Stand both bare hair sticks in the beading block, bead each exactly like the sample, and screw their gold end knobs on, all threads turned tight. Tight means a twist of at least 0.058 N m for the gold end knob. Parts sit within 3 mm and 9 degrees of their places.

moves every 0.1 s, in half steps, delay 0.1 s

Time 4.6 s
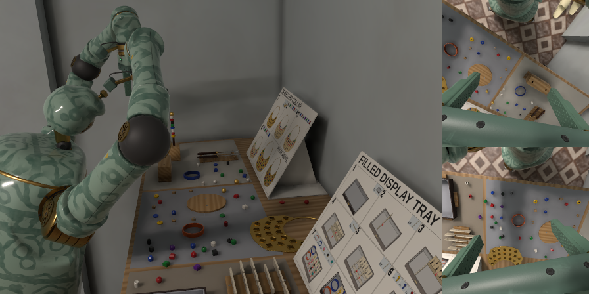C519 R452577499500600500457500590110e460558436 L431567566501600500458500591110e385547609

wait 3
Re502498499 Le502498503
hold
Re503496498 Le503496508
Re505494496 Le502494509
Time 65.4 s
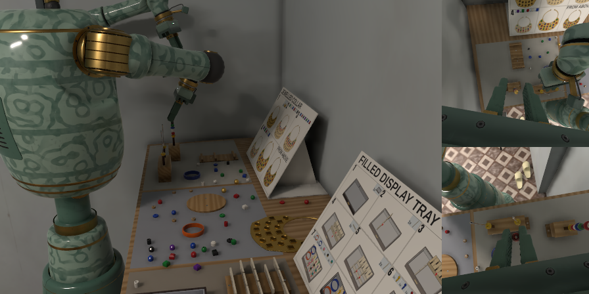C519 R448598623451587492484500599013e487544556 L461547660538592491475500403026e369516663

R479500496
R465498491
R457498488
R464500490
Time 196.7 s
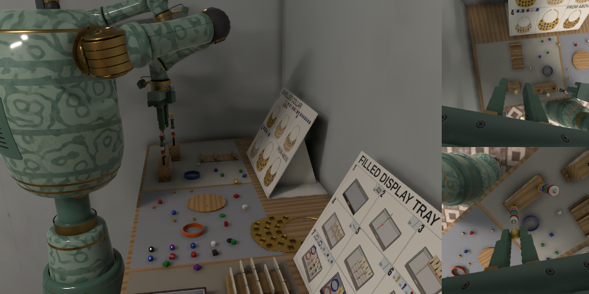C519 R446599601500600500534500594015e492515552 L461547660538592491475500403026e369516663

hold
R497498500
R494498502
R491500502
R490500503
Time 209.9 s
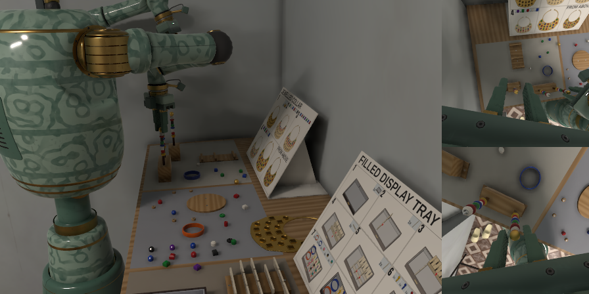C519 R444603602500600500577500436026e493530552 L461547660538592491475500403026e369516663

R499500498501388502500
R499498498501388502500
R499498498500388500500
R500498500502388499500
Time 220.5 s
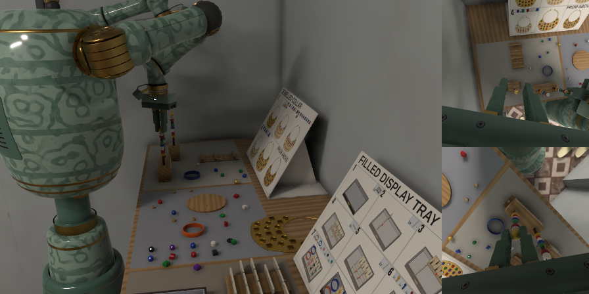C519 R443603602500600500417500556015e487511557 L461547660538592491475500403026e369516663

R499500498500612500500
R499500498500612500500
R500500500500612500500
R500500500500612500500
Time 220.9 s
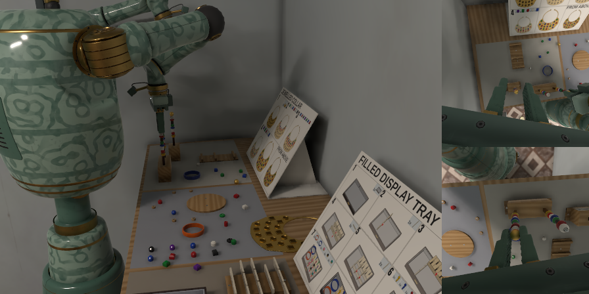C519 R443603602500600500484500599015e489514556 L461547660538592491475500403026e369516663

R500500500500612500500
R499500498500612500500
R499500498500612500500
R500500500500612500500
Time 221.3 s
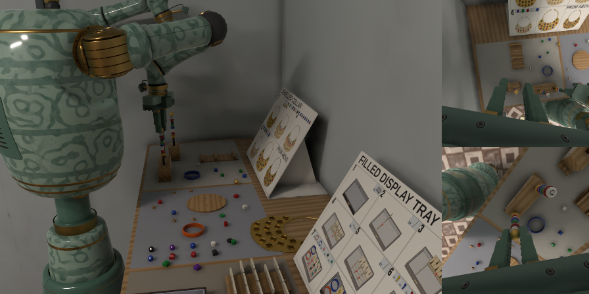C519 R443603602500600500561500579015e490518555 L461547660538592491475500403026e369516663

R500500500498612501500
R500500500500612500500
R499500498500612500500
R499500498500612500500
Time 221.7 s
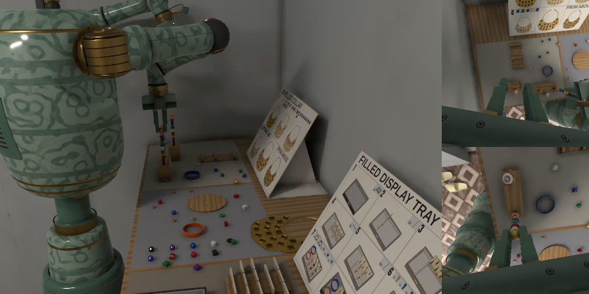C519 R444603602500600500599500510015e492523554 L461547660538592491475500403026e369516663

R499500498500612500500
R500500500500612500500
R500500500500612500500
R500500500500612500500
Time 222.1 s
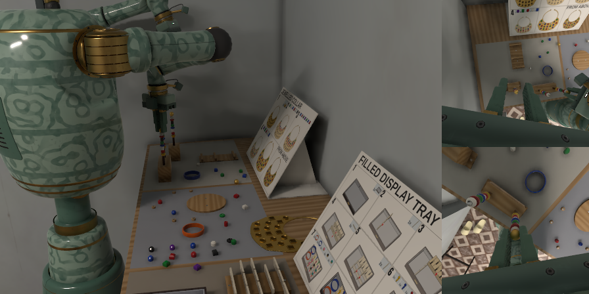C519 R443603602500600500576500435015e493529552 L461547660538592491475500403026e369516663

R500500500500612500500
R500500500500612500500
R500500500500612500500
R500500500500610500500
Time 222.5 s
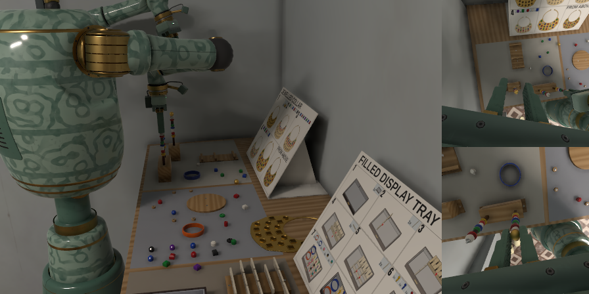C519 R444603602500600500504500400015e494535551 L461547660538592491475500403026e369516663

R500500500500596500500
R500500500500578500500
R500500500500546500500
hold
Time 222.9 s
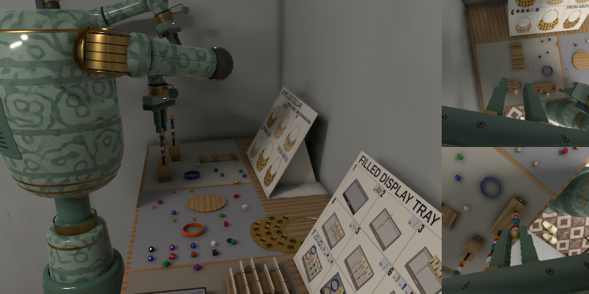C519 R444603602500600500439500420015e493541549 L461547660538592491475500403026e369516663

hold
hold
R500500500502482499500
R500500500502466499511
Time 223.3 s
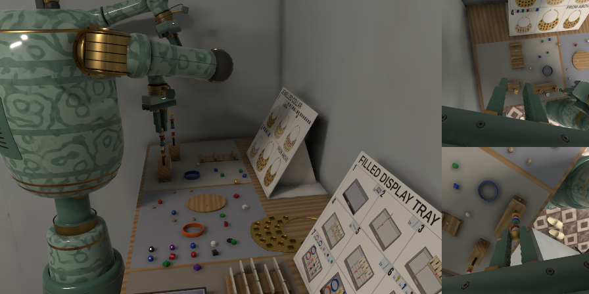C519 R443603602500600500434500425014e493542549 L461547660538592491475500403026e369516663

R498500501500472500500
hold
hold
hold
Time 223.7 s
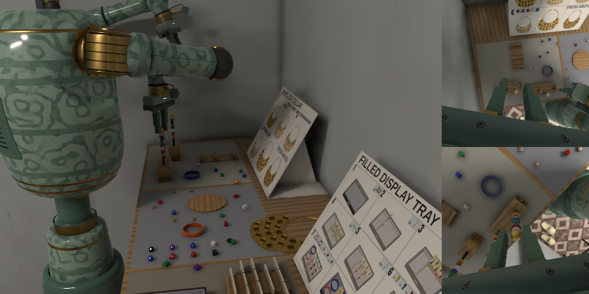C519 R443603603500600500447500415025e493541550 L461547660538592491475500403026e369516663

hold
R499488498
R502478499502500499500
R509474495502498499500
R521480491500494500500
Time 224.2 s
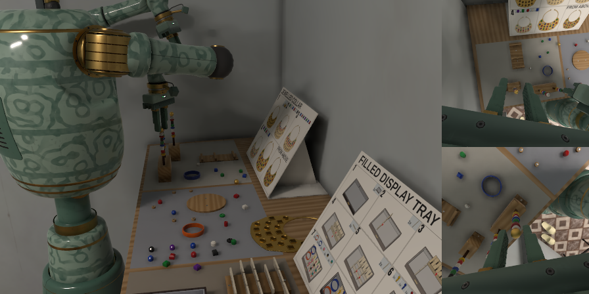C519 R444601602500600500447500415025e494539550 L461547660538592491475500403026e369516663

R541500488500484500500
R560524483500470500500
R578544477500454500500
R589552474500442500500
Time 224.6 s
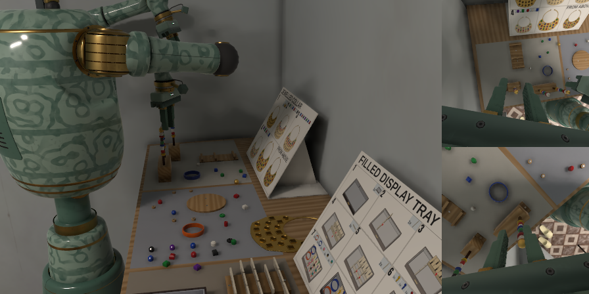C519 R454602600500600500462501408025e500538541 L461547660538592491475500403026e369516663

R592556471499434498500
R591556474499428498500
R589554474500426500500
R589554474502426499500
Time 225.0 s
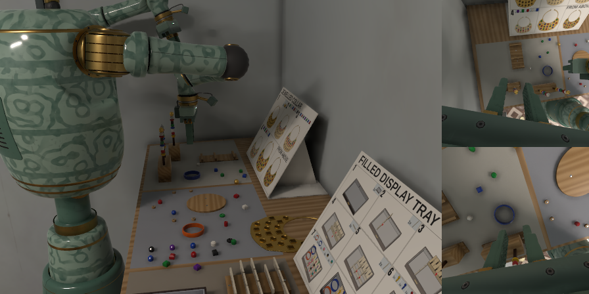C519 R473614594500600500510500400025e505538530 L461547660538592491475500403026e369516663

R590554473502428499500
R593554473500428500500
R593556473500432500500
R589558474500438497500
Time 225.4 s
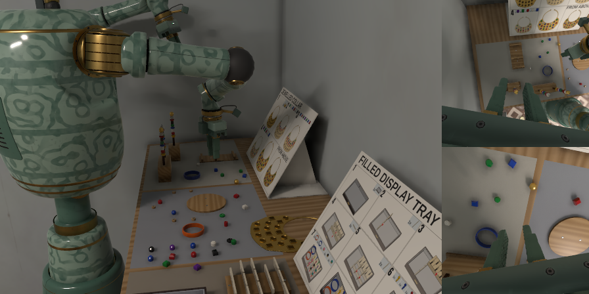C519 R490624590500600500553500415025e506539525 L461547660538592491475500403026e369516663

R571558477500452497500
R550554486502466499500
R525542493500482500500
R508528497
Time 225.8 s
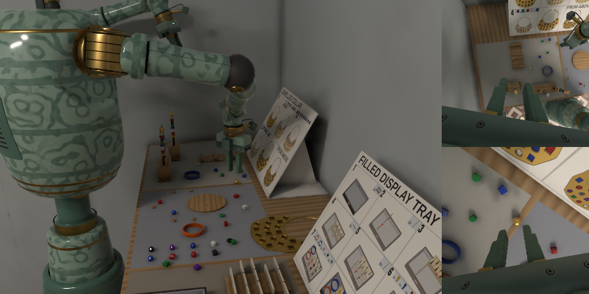C519 R506638585500600500581500441025e505545523 L461547660538592491475500403026e369516663

R500514500
R497504500502500499500
hold
hold
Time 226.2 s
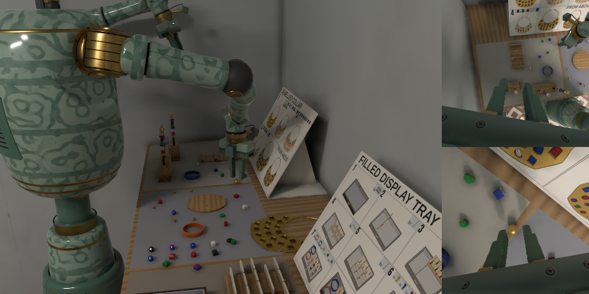C519 R507640585500600500581500442025e505546523 L461547660538592491475500403026e369516663

R497506500
R496512501
R494518502
R496522501
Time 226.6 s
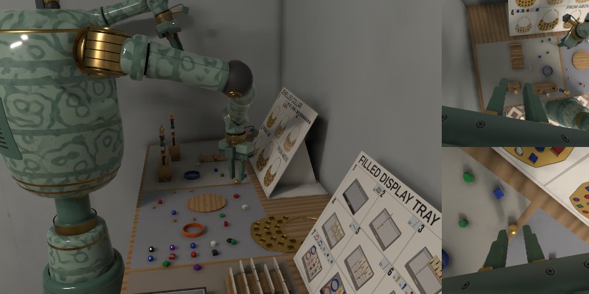C519 R506642585500600500581500442025e505547523 L461547660538592491475500403026e369516663

R497520500
R499514498500500500487
R500506500
hold
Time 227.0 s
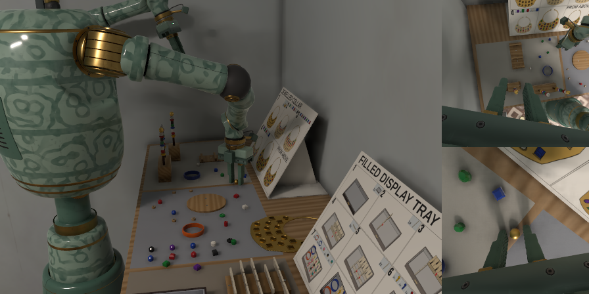C519 R506646585500600500581500442015e503550524 L461547660538592491475500403026e369516663

hold
R498498501
R498490501
R497480500500498500500
R491466505500492500500
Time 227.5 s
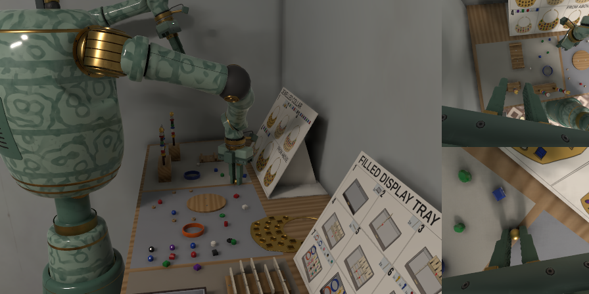C519 R506645585500600500581500442015e504550524 L461547660538592491475500403026e369516663

R479454512500484500500
R458446525500470500500
R439442535500454500500
R426442542500440500500
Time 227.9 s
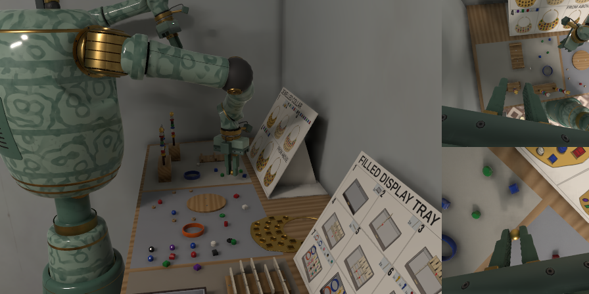C519 R501637588500600501588500452015e505544525 L461547660538592491475500403026e369516663

R422444543498434501500
R425448544498430501500
R429450543500430500500
R430452540500430500500
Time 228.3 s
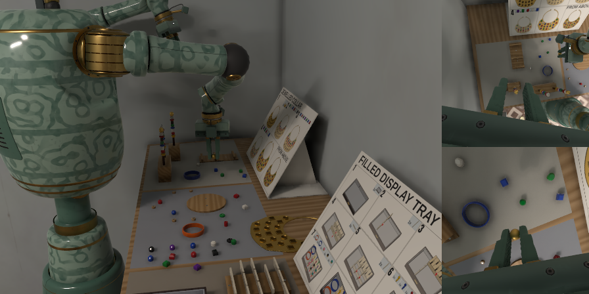C519 R486625597500600500600500497015e503537534 L461547660538592491475500403026e369516663

R431452539500430500500
R430452540500430500500
R430452540498430501500
R426450542498430501500
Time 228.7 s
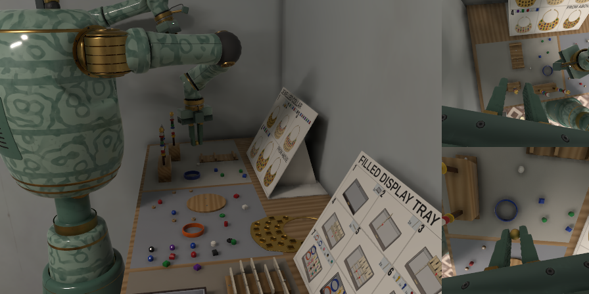C519 R471615605501600500589499546015e498529545 L461547660538592491475500403026e369516663

R425448544501432502500
R423450545501436502500
R426452542500444500500
R437460536500458500500
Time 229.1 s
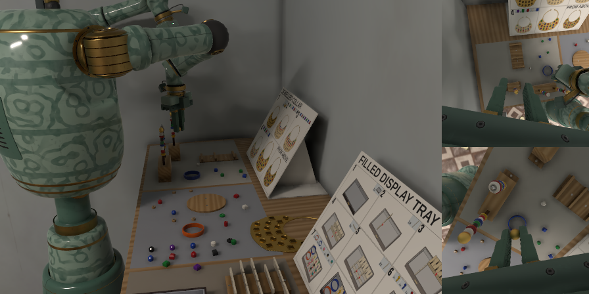C519 R455605615500600500556500583015e490522556 L461547660538592491475500403026e369516663

R451472528501472502500
R470488516501486502500
R485500507
R494504502500500500500
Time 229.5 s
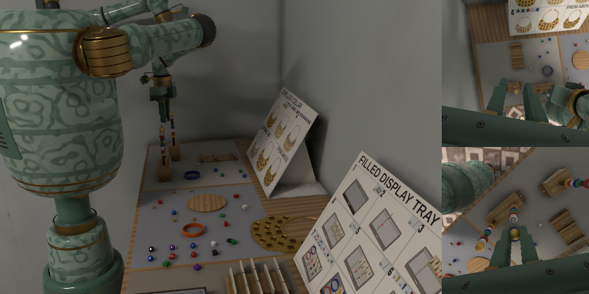C519 R445599621500600500535500594015e482519563 L461547660538592491475500403026e369516663

hold
hold
hold
R499500498
R496500501
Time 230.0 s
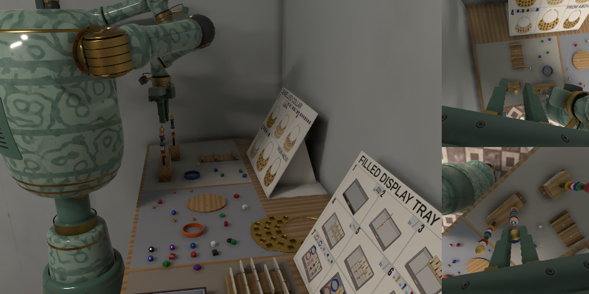C519 R444599621500600500535500594015e482520564 L461547660538592491475500403026e369516663

R491500502
R490502503
R491502502
R491504502
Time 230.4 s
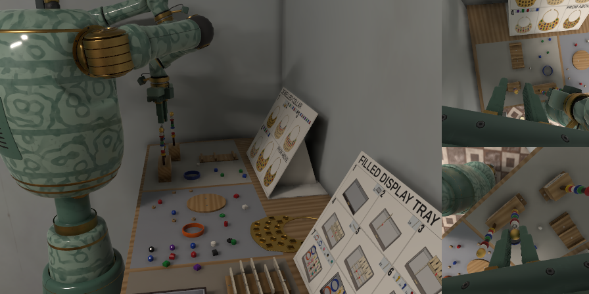C519 R442600622500600500535500594015e481520565 L461547660538592491475500403026e369516663

R494506502
R497508500
R500510500
R500510500
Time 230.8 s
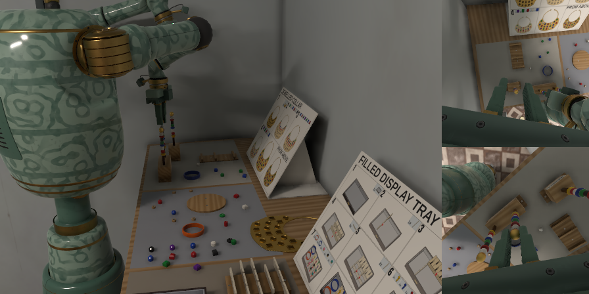C519 R441601622500600500535500594015e480521565 L461547660538592491475500403026e369516663

R499510498
R499508498
R499498498
hold
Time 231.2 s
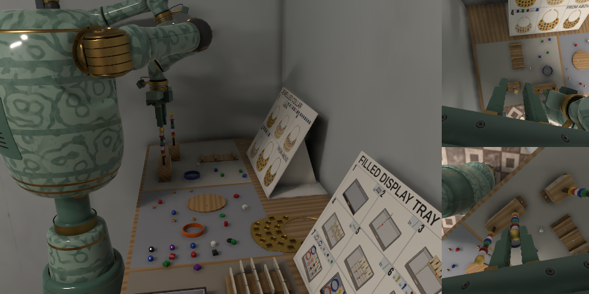C519 R441603622500600500535500594015e480522566 L461547660538592491475500403026e369516663

R500498500
hold
hold
hold
R499498498500528500492
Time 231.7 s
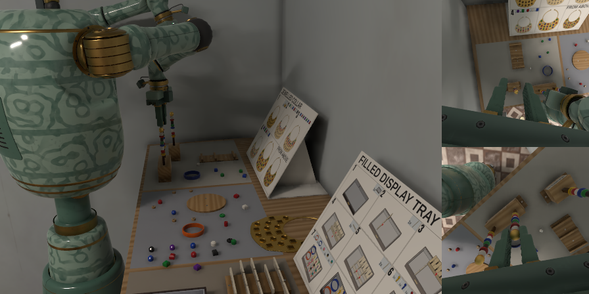C519 R441603622500600500535500594015e480522566 L461547660538592491475500403026e369516663

R499498498500560500500
R499500498500588500500
R500500500500602500500
R500500500500608500500
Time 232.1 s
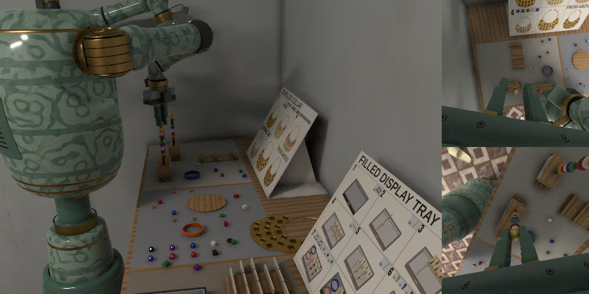C519 R441603622500600500574500567014e480523565 L461547660538592491475500403026e369516663

R499500498500610500500
R500500497500612500500
R502500499500612500500
R500500500500612500500
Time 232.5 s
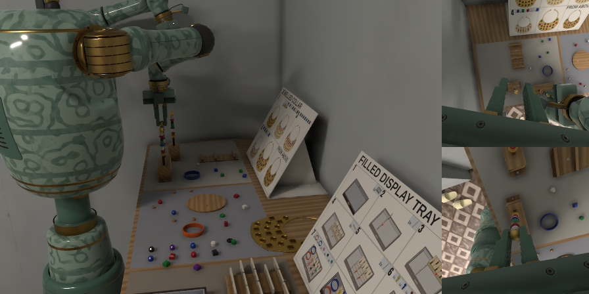C519 R441603622500600500600500493014e481526565 L461547660538592491475500403026e369516663

R500500500499612498500
R499500498499610498500
R499500498500610500500
R499500498502612499500
